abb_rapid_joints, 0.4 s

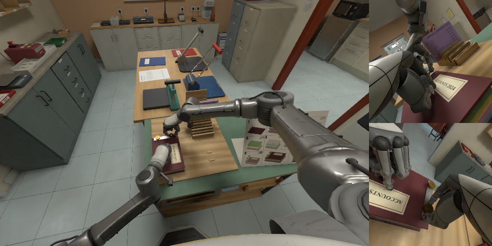R joints 64 37 -84 88 87 -35 -23, 639 -27 942, 0 0 -100, 17 98 0, 10, tips 16 34 134, 17 72 135, 7 47 73, -11 44 64. L joints 8 23 -57 100 -48 -36 74, 534 -3 931, 52 -24 -82, -75 33 -57, 0, tips 22 -48 87, 19 -52 135, 7 -47 80, -11 -43 71. Torso joints 906. Base. Head -10 48. Camera 133 -13 1603, 66 -12 -74, -17 -98 0
T_ROB_R: MoveAbsJ [64.1,36.5,-83.7,87.6,86.7,-35.2,-22.8], vmax, fine, tool0;
T_ROB_R: g_MoveTo 9.8;
T_ROB_R: Set_thumb [15.8,33.5,133.8];
T_ROB_R: Set_index [16.8,72.0,135.2];
T_ROB_R: Set_middle [7.1,47.1,72.8];
T_ROB_R: Set_ring [-11.1,44.2,64.4];
T_ROB_L: MoveAbsJ [8.4,22.7,-57.2,99.5,-47.6,-36.0,74.1], vmax, fine, tool0;
T_ROB_L: g_MoveTo 0.0;
T_ROB_L: Set_thumb [22.5,-47.6,86.6];
T_ROB_L: Set_index [18.8,-51.7,134.5];
T_ROB_L: Set_middle [6.6,-47.3,80.3];
T_ROB_L: Set_ring [-10.8,-43.1,71.3];
Set_torso [906.4];
Set_base [0.0,0.0,0.0];
Set_head [-10.0,48.0];

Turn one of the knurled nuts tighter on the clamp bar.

T_ROB_R: MoveAbsJ [64.0,36.5,-83.8,87.4,86.6,-35.2,-22.6], vmax, fine, tool0;
T_ROB_R: g_MoveTo 15.2;
T_ROB_R: Set_thumb [15.7,30.2,133.7];
T_ROB_R: Set_index [16.9,76.0,135.1];
T_ROB_R: Set_middle [7.4,46.9,73.1];
T_ROB_R: Set_ring [-11.1,44.7,63.8];
T_ROB_L: Set_thumb [22.7,-47.3,86.8];
T_ROB_L: Set_index [18.2,-52.5,134.9];
T_ROB_L: Set_middle [6.6,-47.3,80.2];
T_ROB_L: Set_ring [-10.6,-43.0,71.2];
Set_head [-10.1,47.9];
